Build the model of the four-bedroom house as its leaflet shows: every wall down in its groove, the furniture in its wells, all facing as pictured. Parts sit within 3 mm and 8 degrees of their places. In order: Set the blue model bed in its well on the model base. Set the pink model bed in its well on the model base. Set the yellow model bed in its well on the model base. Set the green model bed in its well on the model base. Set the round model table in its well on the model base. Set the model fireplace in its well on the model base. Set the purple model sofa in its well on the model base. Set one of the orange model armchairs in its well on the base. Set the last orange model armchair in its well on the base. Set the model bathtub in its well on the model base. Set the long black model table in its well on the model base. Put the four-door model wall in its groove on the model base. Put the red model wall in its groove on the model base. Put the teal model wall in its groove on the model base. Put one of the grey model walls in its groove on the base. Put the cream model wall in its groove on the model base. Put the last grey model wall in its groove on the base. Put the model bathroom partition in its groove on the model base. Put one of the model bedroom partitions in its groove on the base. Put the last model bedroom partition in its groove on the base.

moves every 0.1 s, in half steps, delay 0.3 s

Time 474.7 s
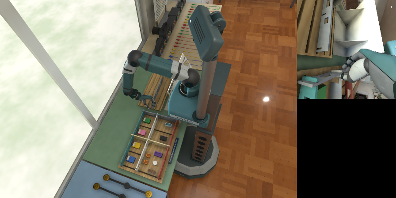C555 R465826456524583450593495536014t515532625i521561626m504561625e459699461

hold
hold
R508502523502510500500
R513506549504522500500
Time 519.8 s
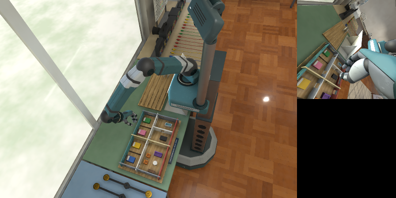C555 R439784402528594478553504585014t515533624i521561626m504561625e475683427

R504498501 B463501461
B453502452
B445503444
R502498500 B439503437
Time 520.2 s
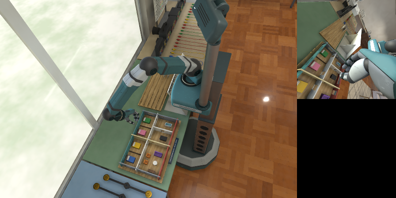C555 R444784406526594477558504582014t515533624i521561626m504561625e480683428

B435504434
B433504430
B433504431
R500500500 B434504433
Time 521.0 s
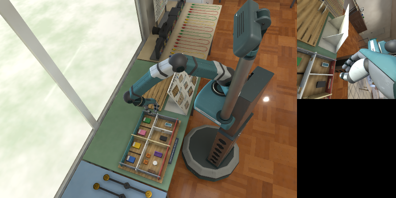C555 R476784421516594469584504554014t515533624i521561626m504561625e516683429

B470501471
R498502501 B482501482
R497502499 B493501491
B505501490
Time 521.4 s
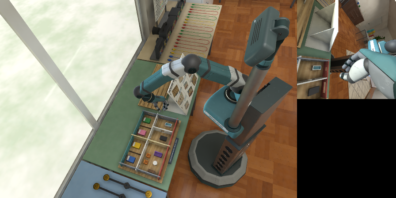C555 R490784424511594467591504542014t515533624i521561626m504561625e532683425

B518500478
B531500460
R498502510 B541499445
B550497434
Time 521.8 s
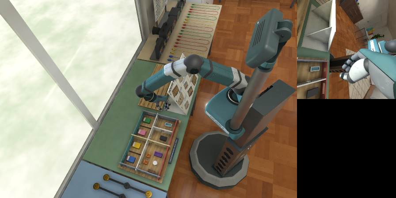C555 R491784426510594467592504539014t515533624i521561626m504561625e535683424

B555497427
R502500506 B558496426
B557496426
B554496431
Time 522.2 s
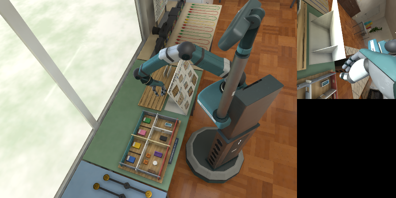C555 R486784462505594465597504524014t515533624i521561626m504561625e529683449

B548497440
B539498451
R501498496 B528499465
R499496492 B516499480
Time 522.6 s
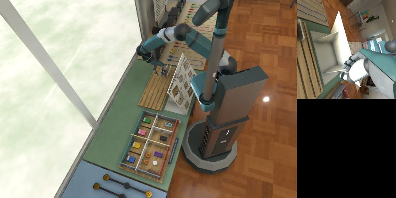C555 R488785508497594465600504503014t515533624i521561626m504561625e528683487

R499498492
hold
hold
hold
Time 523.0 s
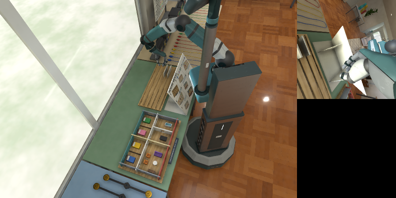C555 R493784528494593465600504494014t515533624i521561626m504561625e531683507

hold
hold
hold
R508520516500504500500
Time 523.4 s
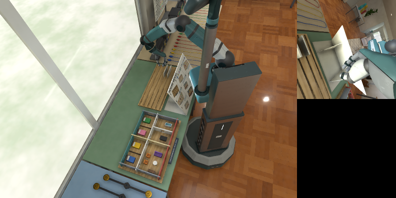C555 R492785527494594465600504494014t515533624i521561626m504561625e531683507

R517544534500508500500
R526570554500514500500
R532588566502518501500
R536598571500518503500
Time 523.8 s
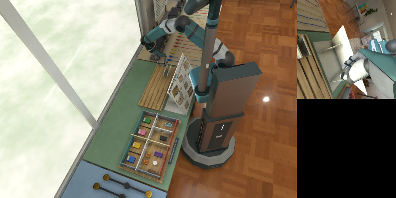C555 R493787529494594465600504492014t515533624i521561626m504561625e531684508

R534600573500518503500
R534600573502520501500
R534596570502520501500
R530584562503516502500
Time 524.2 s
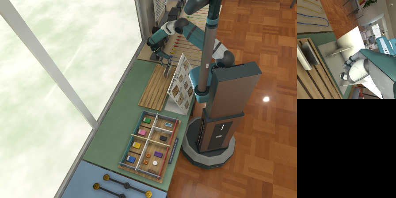C555 R500806543489593466598505480014t515533624i521561626m504561625e531695520

R523570551503512502500
R517552536502510501500
R510534523502506501500
R504518511
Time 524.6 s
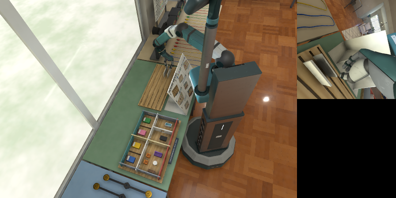C555 R507826558484593468594505468014t515533624i521561626m504561625e534713532

R500506503
hold
hold
hold
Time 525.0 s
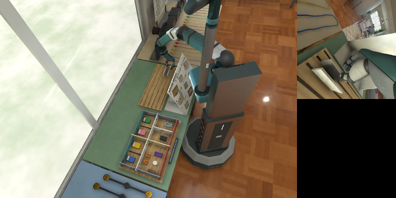C555 R509832563482593469593506464014t515533624i521561626m504561625e536722536

R500512500498500499500
R501526498497500498500
R501532498
R500528500
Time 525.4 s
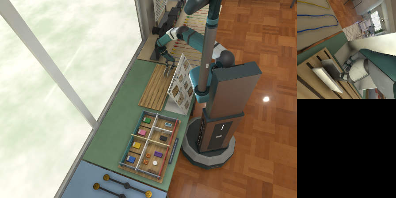C555 R509832563482593469593506464014t515533624i521561626m504561625e536722536

R503520500
R506512499
R504506498
hold
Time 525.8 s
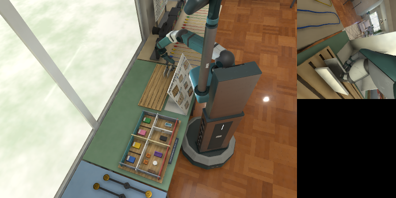C555 R509839562483593468593504464014t515533624i521561626m504561625e535728536

R500500500
hold
hold
hold
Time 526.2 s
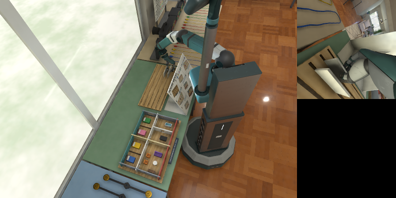C555 R510840562483593468593505464014t515533624i521561626m504561625e535729536

hold
R502498501
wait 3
Rt500504500i500494499m500495500
hold
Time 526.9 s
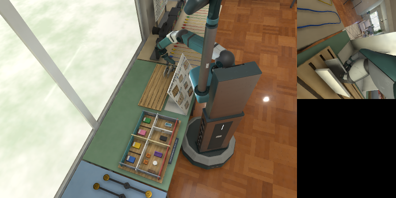C555 R510840562483593468593505464014t515533624i521561626m504561625e536729536

Rt500504500i500494500m500495500
Rt500504500i500496500m500495500
Ri500496500m500495500
Rt500499500i500499500m500497500
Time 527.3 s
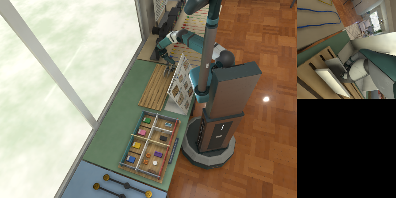C555 R510840562483593468593505464006t515536624i521556625m504557625e536729536

Rt501508497i500495498m500498498
Rt502518493i499490495m500496497
Rt503524490i499486494m500494496
hold
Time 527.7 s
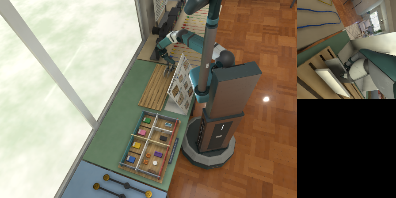C555 R510839562483593468593505464004t515535625i521554626m504554626e536729536

Ri499486494
hold
hold
hold
